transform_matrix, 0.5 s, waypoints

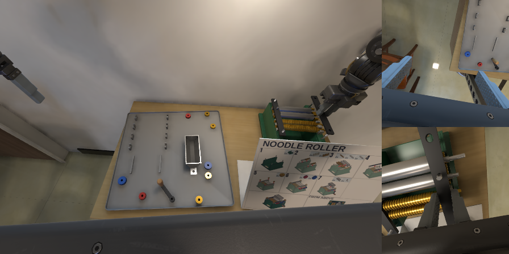R 497 -553 171, -1 0 -100, -15 -99 0, 22. L 421 400 396, 0 0 -100, -17 -98 0, 110. Base. Head -3 56. Camera 122 -4 670, 56 -3 -83, -5 -100 0
right matrix: 0.988 -0.153 -0.008 0.497 -0.153 -0.988 -0.002 -0.553 -0.008 0.004 -1.000 0.171; gripper: 0.022
left matrix: 0.985 -0.173 0.000 0.421 -0.173 -0.985 -0.002 0.400 0.000 0.002 -1.000 0.396; gripper: 0.110
base: 0.000 0.000 0.000
head: -0.055 0.977

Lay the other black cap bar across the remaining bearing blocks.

right matrix: 0.988 -0.153 -0.008 0.493 -0.153 -0.988 -0.002 -0.558 -0.007 0.003 -1.000 0.162; gripper: 0.000
left matrix: 0.985 -0.173 0.000 0.420 -0.173 -0.985 -0.002 0.400 0.000 0.002 -1.000 0.396
base: 0.000 0.000 0.001
